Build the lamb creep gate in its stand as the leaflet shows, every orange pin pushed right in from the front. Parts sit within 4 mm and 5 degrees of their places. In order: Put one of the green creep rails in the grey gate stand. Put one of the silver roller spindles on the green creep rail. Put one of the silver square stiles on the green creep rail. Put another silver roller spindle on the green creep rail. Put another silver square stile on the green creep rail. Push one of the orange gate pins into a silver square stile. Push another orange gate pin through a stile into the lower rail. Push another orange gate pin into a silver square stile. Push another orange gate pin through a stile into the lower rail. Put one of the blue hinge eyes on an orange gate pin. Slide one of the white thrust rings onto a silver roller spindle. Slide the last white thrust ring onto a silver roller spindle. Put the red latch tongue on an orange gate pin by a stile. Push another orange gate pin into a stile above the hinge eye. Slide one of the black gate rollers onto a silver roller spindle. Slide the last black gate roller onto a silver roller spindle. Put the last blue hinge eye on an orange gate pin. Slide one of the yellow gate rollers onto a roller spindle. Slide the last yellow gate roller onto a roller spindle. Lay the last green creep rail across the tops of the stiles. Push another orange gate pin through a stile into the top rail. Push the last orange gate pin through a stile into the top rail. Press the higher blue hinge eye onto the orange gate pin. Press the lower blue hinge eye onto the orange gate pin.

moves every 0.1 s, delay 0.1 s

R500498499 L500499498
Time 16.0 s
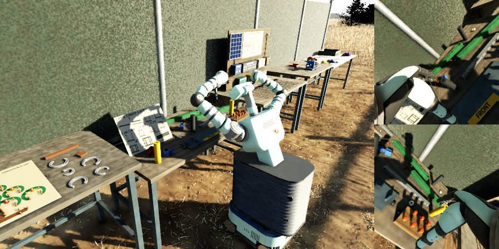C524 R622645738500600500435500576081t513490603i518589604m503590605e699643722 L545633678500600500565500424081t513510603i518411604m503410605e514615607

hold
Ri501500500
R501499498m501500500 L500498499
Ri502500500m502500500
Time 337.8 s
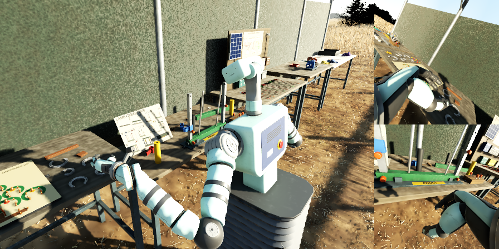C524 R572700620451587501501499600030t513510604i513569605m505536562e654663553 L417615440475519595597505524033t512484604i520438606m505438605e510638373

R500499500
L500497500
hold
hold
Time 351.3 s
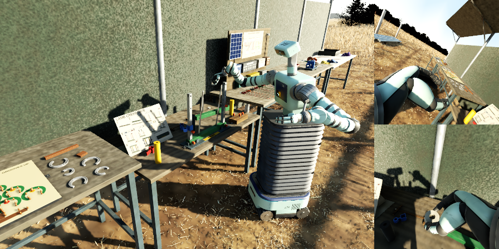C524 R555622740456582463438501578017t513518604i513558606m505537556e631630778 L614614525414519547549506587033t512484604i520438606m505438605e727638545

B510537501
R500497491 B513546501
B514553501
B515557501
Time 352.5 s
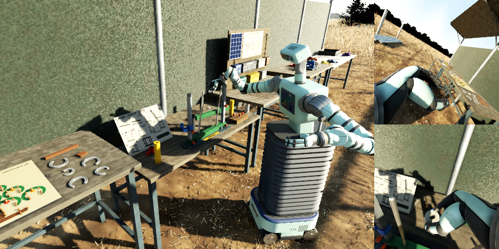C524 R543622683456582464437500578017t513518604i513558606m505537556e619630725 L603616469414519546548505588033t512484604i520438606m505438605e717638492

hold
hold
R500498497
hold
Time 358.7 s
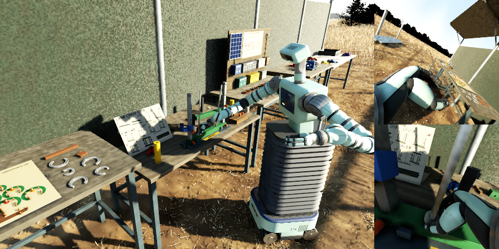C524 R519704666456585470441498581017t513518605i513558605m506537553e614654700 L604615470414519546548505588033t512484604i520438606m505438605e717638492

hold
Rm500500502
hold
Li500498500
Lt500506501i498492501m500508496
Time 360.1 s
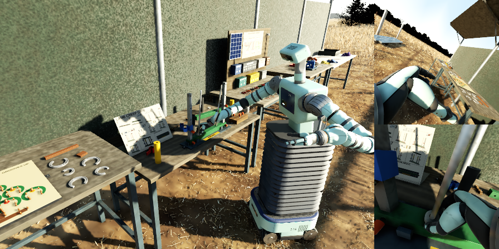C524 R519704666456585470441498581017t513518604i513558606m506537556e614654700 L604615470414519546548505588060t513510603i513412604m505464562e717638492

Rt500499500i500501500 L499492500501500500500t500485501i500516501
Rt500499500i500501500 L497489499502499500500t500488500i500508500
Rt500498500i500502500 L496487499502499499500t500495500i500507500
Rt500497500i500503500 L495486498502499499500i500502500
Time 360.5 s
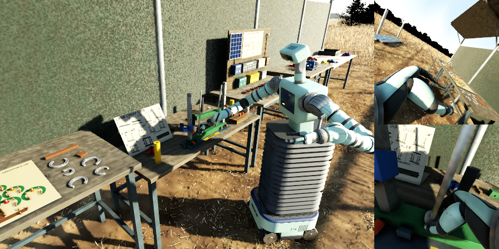C524 R519704666456585470441498581019t513517605i513560606m506537556e614654700 L602612469413519546547503588036t513494605i513428605m505463562e716635490

Rt500495500i500507500m500500501 L495486498502499499500t500495500i500506500
Rt500493500i500508500m500499503 L495486498502499499500t500498500i500502500
R501498501t500496500m500499504 L494486497502499499500i500503500
R503496502m500500504 L493486497502499499500t500499500i500499500
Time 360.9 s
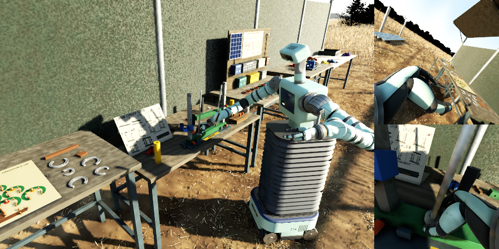C524 R519704666456585470441498581028t513511605i513567606m506536558e614654700 L599607468413519546546499589031t513491605i513432605m505463562e713629486

R507494505m500500503 L492486497503499499500
R514489510 L491487497502498499500
R520483514 L491488497502498498500
R523480514498499499500 L491489497502499498500
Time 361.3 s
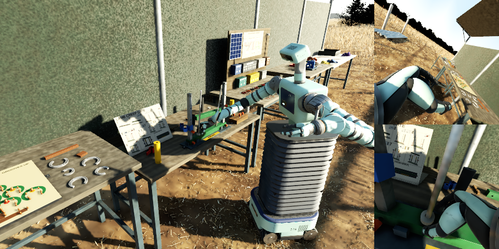C524 R524700668456585470441498581030t513510605i513569606m505536562e619655706 L595602466413519545545495589031t513491605i513431605m505463562e708624483

R523477511497499498500e513492525 L490490496502499498500
R524469504495498495500e509487523 L489492495502498498500
R526460496492496493500e507485521 L488493495501498498500
R528456495491495493500e506482522 L488494495501498498500
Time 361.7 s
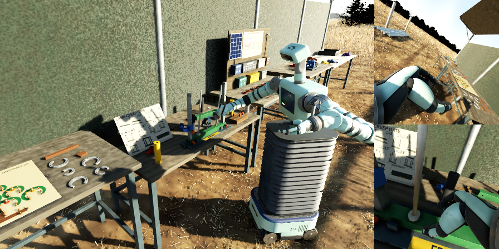C524 R534688671461585464439506579030t513510605i513569606m505536562e624650717 L590598464413521544543491590031t513490605i513431605m505463562e703618480

R528455498491495493500 L488495495502498497500
R528455501491494493500 L488495495501498497500
R528456504492493495500 L488496496501498497500
R528456507493492496500 L488497496501499497500
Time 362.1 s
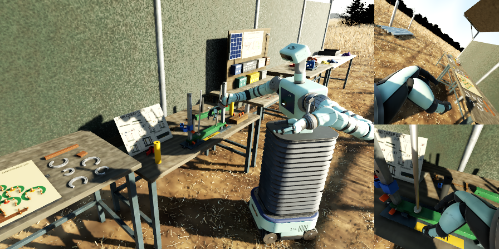C524 R547669669472582450435522572030t513510605i513569606m505536562e628640727 L584597461413524542540487591031t513490605i513431605m505463562e698612478

R529456509494491496500 L488498495501499497500
R529457511495491497500 L488500495500498497500
R528457513496491497500 L488501495500498497500
R528457515497490498500 L488502495500498497500
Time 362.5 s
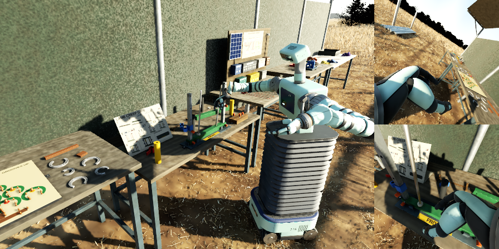C524 R560651673482579441427530562030t513510605i513569606m505536562e637624738 L578598459413528541538484591031t513490605i513431605m505463562e692607476

R528457516497490499500e528465516 L488502495500498496500
R527459515498490499500e529471513 L488502496500498496500
R526461515499490499500e526478509 L489503496500498497500
R525461515499490499500e521490506 L489504496500498497500
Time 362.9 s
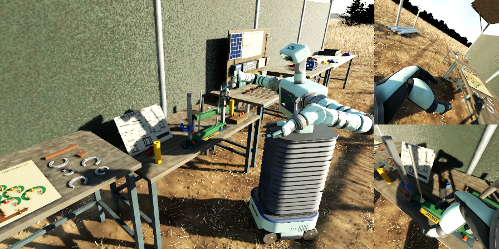C524 R572633679492577437419533550030t513510605i513569606m505536562e650611744 L571599456414533539534482592031t513490605i513431605m505463562e687600476

R525461514500490500500e516497504 L489505496500498496500
R525458513500489500500e512495503 L489505495499498496500
R525457512501489500500 L490506496499498497500
R521463508501491500500 L492504497500498497500
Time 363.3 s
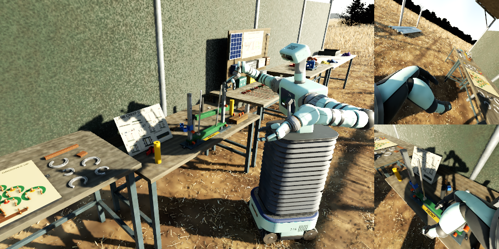C524 R583616685502577437413532537030t513510605i513569606m505536562e656608745 L566603454415538536531481593031t513490605i513431605m505463562e682595476

R515473504501493500500 L495502497
R508485502 L498501499499499499500
R503494501
L501498501500500500500
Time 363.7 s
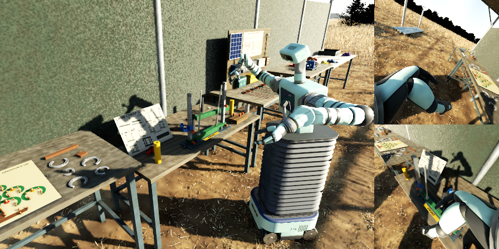C524 R589606686507578438410532530030t513510605i513569606m505536562e656605745 L564605453415540534529480594031t513490605i513431605m505463562e680592477

hold
hold
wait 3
L502498501
hold
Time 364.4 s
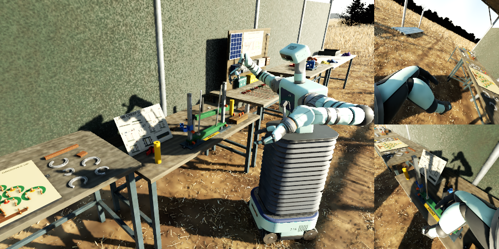C524 R588606686507578438410532530030t513510605i513569606m505536562e656605745 L564605453415540535529480594031t513490605i513431605m505463562e680592477

hold
hold
B500499498
B501495493
B502489486
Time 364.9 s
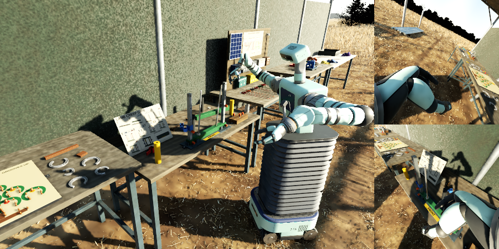C524 R589606687507578438410532531030t513510605i513569606m505536562e657605746 L563605454415540535529480594031t513490605i513431605m505463562e678593478

L500497504 B502483479
R500500505 B502478471
B503473464
B503468458
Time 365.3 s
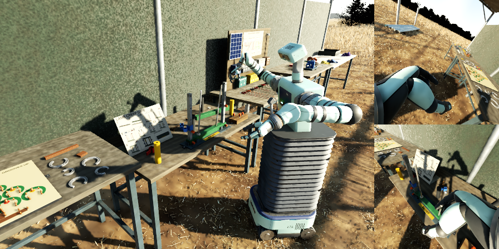C524 R593606702502578438413532537030t513510605i513569606m505536562e668606757 L550605472418540541536480591031t513490605i513431605m505463562e665592488

B504463452
B504459446
B504455440
B504451435
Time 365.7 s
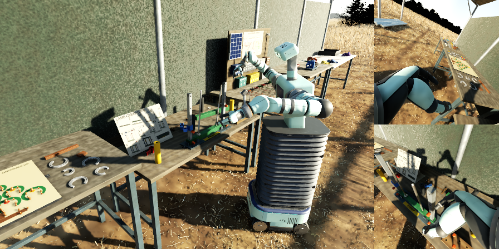C524 R606606732492578438420532550030t513510605i513569606m505536562e690605777 L527605512426540554550480584031t513490605i513431605m505463562e643593512

B504447431
B504444428
B504442425
B504441422
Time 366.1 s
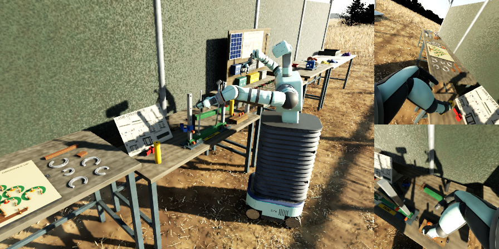C524 R632606771479578441432532567030t513510605i513569606m505536562e724606796 L507605573439540568567480571031t513490605i513431605m505463562e620593548

B504439420
B504438419
B504438418
B504439419
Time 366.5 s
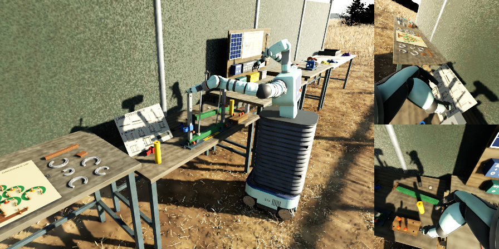C524 R671606807465578448451532581030t513510605i513569606m505536562e767605808 L501605646458540581583480552031t513490605i513431605m505463562e604593594

B505439420
B504440421
B504442424
B504444427
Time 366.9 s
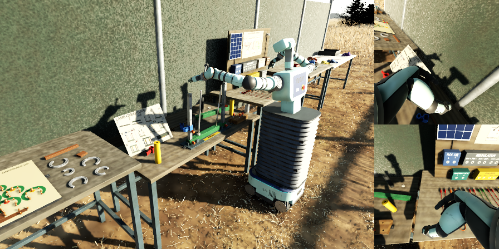C524 R718606832454578458473532591030t513510605i513569606m505536562e810605810 L513605718479540589593480530031t513490605i513431605m505463562e600593642

B504447430
B504450434
B504453439
B504458445
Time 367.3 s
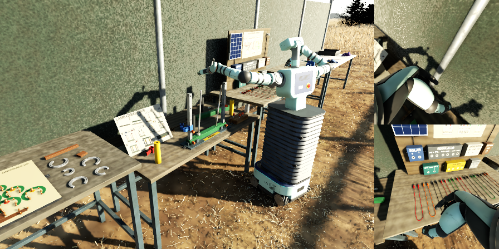C524 R762606844446578469493532594030t513510605i513569606m505536562e846605802 L538604776499540592598480510031t513490605i513431605m505463562e605593682

B504462450
B503467456
B503472463
B502477470
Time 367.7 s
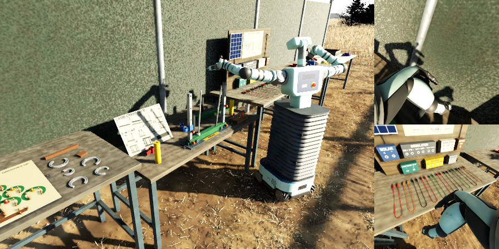C524 R793606846442578478507532595030t513510605i513569606m505536562e869605794 L562604812512540591598480495031t513490605i513431605m505463562e614593707

B502482476
B502488484
B501493491
hold
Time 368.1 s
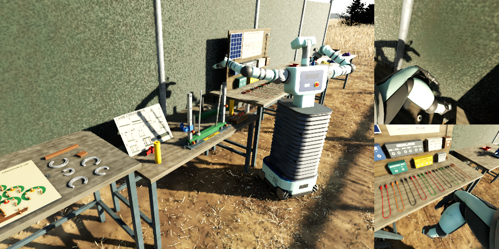C524 R807606846440578482513532594030t513510605i513569606m505536562e877605789 L574604827518540590597481489031t513490605i513431605m505463562e618592717

hold
hold
hold
hold
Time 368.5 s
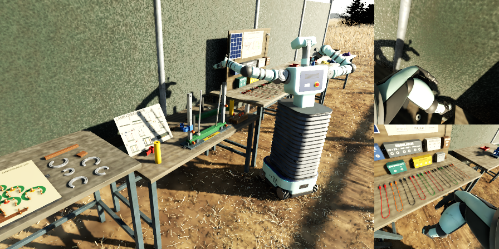C524 R807606845441578482513532594030t513510605i513569606m505536562e877605789 L574605827519540590597480489031t513490605i513431605m505463562e618592717

hold
R501500499 L501499499
R500504499e501501498 L500504499e499510501
R500510500e501505498 L500511500e497522502
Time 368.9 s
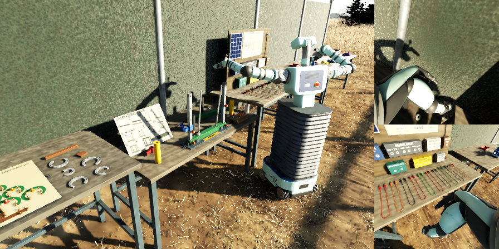C524 R807607845440578482513532594030t513510605i513569606m505536562e878605789 L574605827518540590597480489031t513490605i513431605m505463562e618594717

R500516501499500500500e500512499 L500516501e496531503
R500520501e500518500 L501520501499500500500e497535503
R501525500e500526502 L501526500e497541503
R501525500e500528503 L501524500e497542504
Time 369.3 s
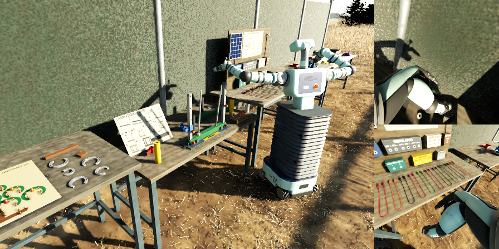C524 R807616846441578481513533594030t513510605i513569606m505536562e878614789 L574615828518541589597480489031t513490605i513431605m505463562e616610719

R501523499e499527504 L501522500e497540505
R500518498e499523505 L500518499e498535505
R500515499e499520505 L501515499e499528504
R501516499e499520504 L501515499e499526505
